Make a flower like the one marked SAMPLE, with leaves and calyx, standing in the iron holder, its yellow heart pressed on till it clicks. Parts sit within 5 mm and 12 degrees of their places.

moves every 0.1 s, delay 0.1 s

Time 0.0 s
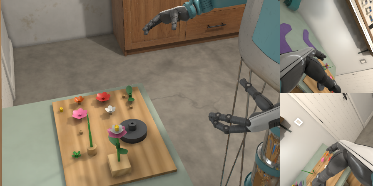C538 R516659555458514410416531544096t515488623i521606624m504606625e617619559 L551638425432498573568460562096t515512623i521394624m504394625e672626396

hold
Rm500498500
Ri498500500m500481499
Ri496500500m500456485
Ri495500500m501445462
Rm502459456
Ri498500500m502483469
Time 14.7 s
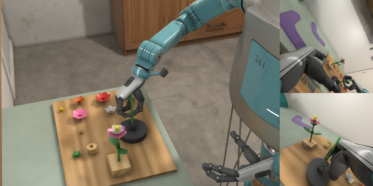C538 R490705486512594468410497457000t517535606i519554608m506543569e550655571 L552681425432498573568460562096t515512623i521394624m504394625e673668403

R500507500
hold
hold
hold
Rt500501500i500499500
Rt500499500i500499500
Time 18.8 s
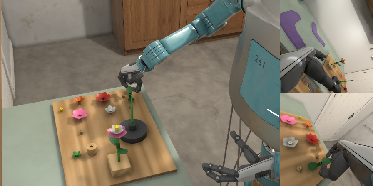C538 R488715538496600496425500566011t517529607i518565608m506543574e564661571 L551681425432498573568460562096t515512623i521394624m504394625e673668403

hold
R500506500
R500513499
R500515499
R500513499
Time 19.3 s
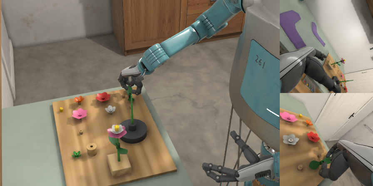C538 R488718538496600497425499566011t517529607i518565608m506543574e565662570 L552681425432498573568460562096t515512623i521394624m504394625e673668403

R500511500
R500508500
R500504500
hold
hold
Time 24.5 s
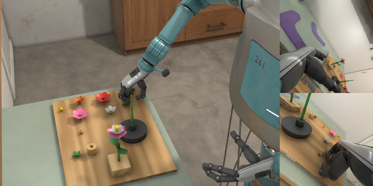C538 R491721527501600495404500472010t517529606i518565608m507544574e557638585 L552681425432498573568460562096t515512623i521394624m504394625e673668403

R504503499
R502500500
R500495500
R499490502
R497487505
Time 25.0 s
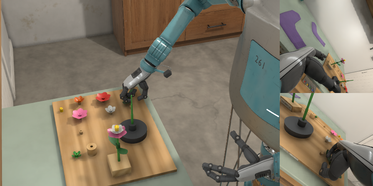C538 R492720527501600495404500472010t517529606i518565608m507544574e558639585 L552681425432498573568460562096t515512623i521394624m504394625e673668403

R488486513
R481489518
R485493514
hold
hold
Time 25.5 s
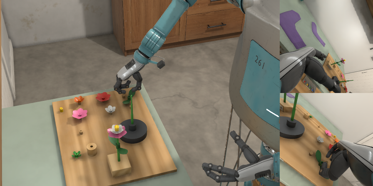C538 R487715533501600495404500472010t517529606i518565608m507544574e553630587 L551681425432498573568460562096t515512623i521394624m504394625e673668403

hold
hold
R500507501500505501500
R500513501500509503500
R501515501500509503500e517527494
R501514501500505502500
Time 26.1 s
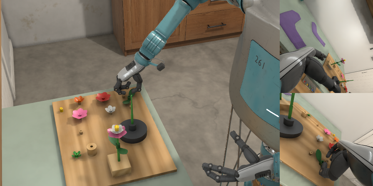C538 R487718533499600494402498478010t517529606i518565608m507544574e557635586 L552681425432498573568460562096t515512623i521394624m504394625e673668403

R500512500500502501500
R500509499
hold
R500501500
hold
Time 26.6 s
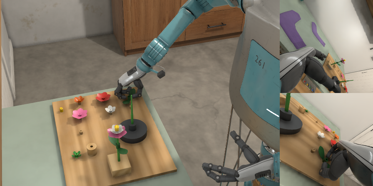C538 R487723533497600495402496483010t517529606i518565608m507544574e560642584 L552681425432498573568460562096t515512623i521394624m504394625e673668403

hold
Rt500505500i500495500
hold
Ri500495500
Ri500495500
Rt500501500i500495500
Rt500497500i500499500
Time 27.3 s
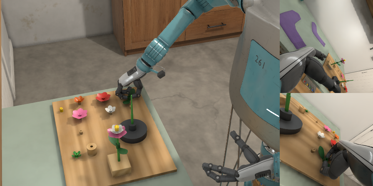C538 R487723533497600495402496483003t517534606i518559608m507544574e560642584 L552681425432498573568460562096t515512623i521394624m504394625e673668403

Rt501500499i501499499m500500498
Rm500500497
R500499500t500503499i500497499m500500497
R500496500i500497499m500500497
R500492500m500500497
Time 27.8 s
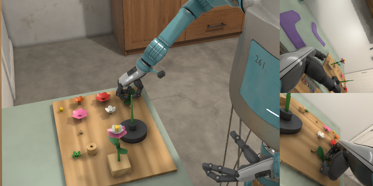C538 R487723533497600495402496483002t518533606i519558608m507544572e560642584 L552681425432498573568460562096t515512623i521394624m504394625e673668403

R500490500t500502499m500500497
R500490500i500497498m500500497
R500491500
R499493500
hold
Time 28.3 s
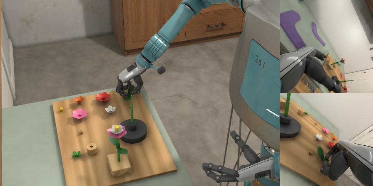C538 R487718533497600495402496483001t517534606i518557608m507544567e559638586 L552681425432498573568460562096t515512623i521394624m504394625e673668403

hold
R500500500
hold
R500498500
R500489497500497500500
R500479493500494500500
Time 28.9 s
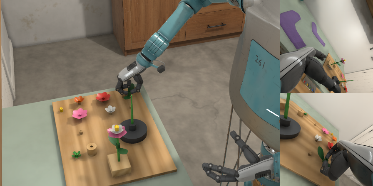C538 R487717533497600494402496483001t517534606i518557608m507544567e559637586 L552681425432498573568460562096t515512623i521394624m504394625e673668403

R502470484500490500500
R502464475500487500500
R503462467500484500500
R503463464500483500500
R503464462500483500500
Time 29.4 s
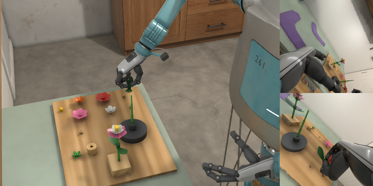C538 R488700521498600494408496462001t517534606i518557608m507544567e550623588 L552681425432498573568460562096t515512623i521394624m504394625e673668403

R503465460499484500500
R503466459499484500500
R503469458500484500500e462456478
R503473458500484500500
R503478460499486500500
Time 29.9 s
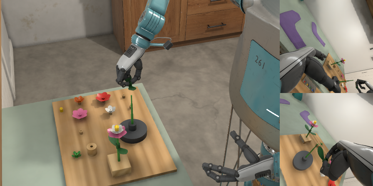C538 R489684503499600494421495439001t517534606i518557608m507544567e534604581 L552681425432498573568460562096t515512623i521394624m504394625e673668403

R503486466499488500500
R503495473500490500500
R501505484500494500500
R500510494499497500500
R500508500
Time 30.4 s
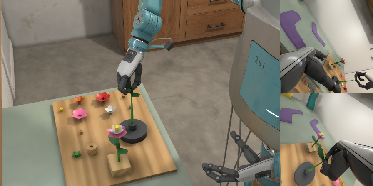C538 R490679486500600494435495424001t517534606i518557608m507544567e521593568 L552681425432498573568460562096t515512623i521394624m504394625e673668403

R500503501
hold
hold
R500505500
R500511500
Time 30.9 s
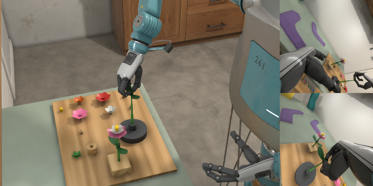C538 R490681486500600493435495424001t517534606i518557608m507544567e521594568 L552681425432498573568460562096t515512623i521394624m504394625e673668403

R500515500
R500515500
R500514500e495505496
R500512500e495503495
R500508500e496501495
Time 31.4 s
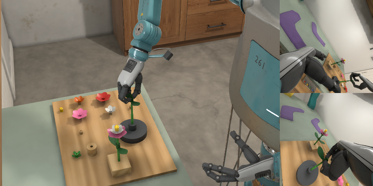C538 R490688486500600493435495424001t517534606i518557608m507544567e519598566 L552681425432498573568460562096t515512623i521394624m504394625e673668403

Re498500497
R500501500
hold
hold
hold
R500502501
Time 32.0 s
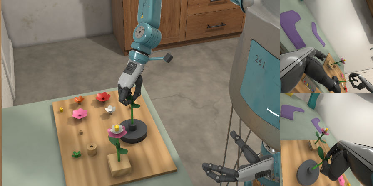C538 R490689486500600493435495424001t517534606i518557608m507544567e517598565 L552681425432498573568460562096t515512623i521394624m504394625e673668403

R500504501
Re499499496
hold
R499500500
hold
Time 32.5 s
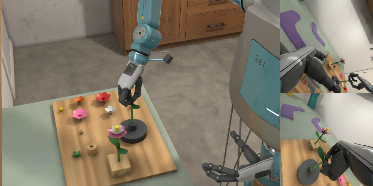C538 R490690487500600493435495424001t517534606i518557608m507544567e517598564 L552681425432498573568460562096t515512623i521394624m504394625e673667402

hold
R501503500
R501506499
R500510500e496505495
R500512500e495505493
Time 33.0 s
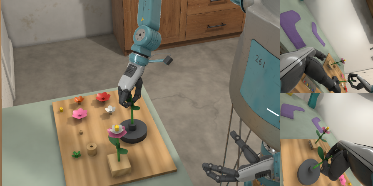C538 R490692487500600493435495424001t517534606i518557608m507544567e517599564 L552681425432498573568460562096t515512623i521394624m504394625e673667402

R499514500e494503492
R500514500e492501488
R500512500e492500487
R500510500e493499488
R500508500e494497490
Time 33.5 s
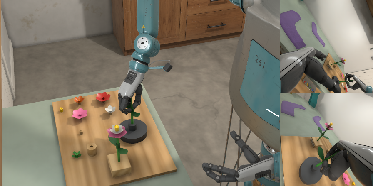C538 R490699487500600493435495424001t517534606i518557608m507544567e513600559 L552681425432498573568460562096t515512623i521394624m504394625e673668403

R501506500e495497491
hold
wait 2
Rt500501500i500498500
Rt499500500i500499500
Rt500499500i500501500
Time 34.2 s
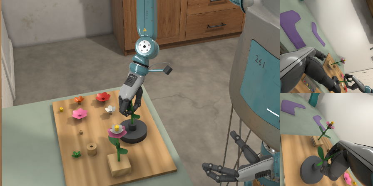C538 R490701487500600493435495424001t517534606i518557608m507544567e511600556 L552681425432498573568460562096t515512623i521394624m504394625e673668403

Rt500498500i500502499
Rt501497500i500503500
Rt500497500
Rt500492500i499509500m500500503
Rt499491500i498511500m500500505
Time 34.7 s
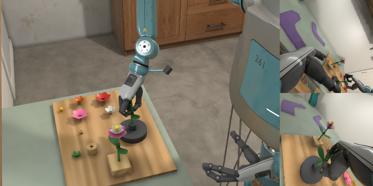C538 R490701487500600493435495424006t518531606i518560608m507544567e511600556 L552681425432498573568460562096t515512623i521394624m504394625e673668403

Rm500500505
Rm499500504
hold
hold
R500495500m500500501
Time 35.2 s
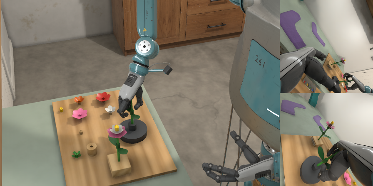C538 R490701487500600493435495424020t517522606i517571608m506543573e511600556 L552681425432498573568460562096t515512623i521394624m504394625e673668403

R500486500
R500474500
R500463500
R500457500
R500454501
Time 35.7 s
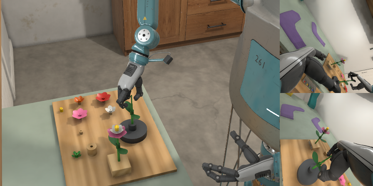C538 R490691487500600492435494424020t517522606i517571608m506543574e513591557 L552681425432498573568460562096t515512623i521394624m504394625e673668402

R499455506e519452497
R499458512
R499465516
R499473518
R500483515
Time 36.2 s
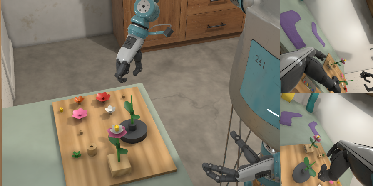C538 R490668492500600492435494424020t517522606i517571608m506543574e524569558 L552681425432498573568460562096t515512623i521394624m504394625e673668402

hold
hold
R499500500
hold
hold
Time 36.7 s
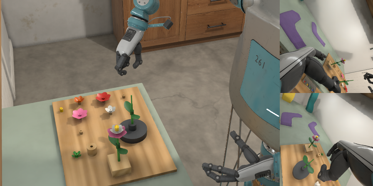C538 R490665495500600493435495424020t517522606i517571608m506543574e528565559 L551681425432498573568460562096t515512623i521394624m504394625e673668403

R498499500500500501500
R494497500499501502500
R489494501498503504500
R483492503496505507500e505511516
R478489505496506509500e507517522
R473487508495507510500e508521525
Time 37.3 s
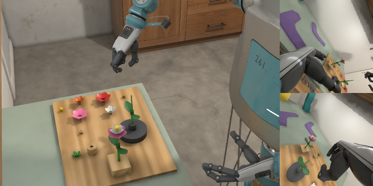C538 R485662495494599490433489427020t517522606i517571608m506543574e530567562 L552681425432498573568460562096t515512623i521394624m504394625e673668403

R470485511495509510500e509525526
R469486514495511510500e510531528
R470487516496511509500e510537527
R471490518497512508500e510542526
R474494518497512506500e509548523
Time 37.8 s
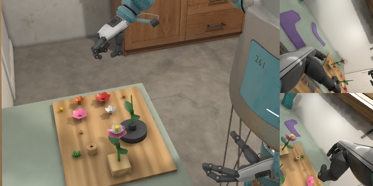C538 R470655501475596485425471440020t517522606i517571608m506543574e535581576 L552681425432498573568460562096t515512623i521394624m504394625e673668403

R479499517497511503500e508552518
R484504513497508499500e507558513
R489509506498505497500e503560506
R492512500500502496500e500561498
R495514498504499496500e498560491
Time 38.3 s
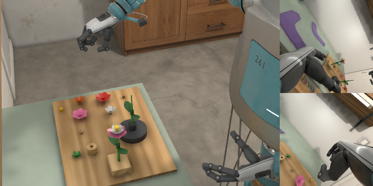C538 R459655508470594484417466455020t517522606i517571608m506543574e538608584 L552681425432498573568460562096t515512623i521394624m504394625e673668403

R496513495508495496500e495557484
R498513494511492497500e492553477
R502513490513489497500e490549472
R505511486513486496500e489543468
R508509482511483495500e487537465
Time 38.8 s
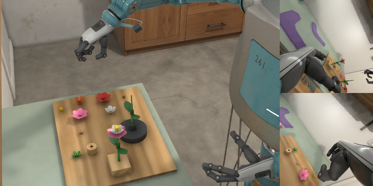C538 R458662506478597495420479443020t517522606i517571608m506543574e535636575 L552681425432498573568460562096t515512623i521394624m504394625e673668403

R510506478509481496500e488531464
R511504477508481496500e488525465
R511501478507481497500e489519467
R511500480505483498500e491515470
R509499482504485499500e493511474
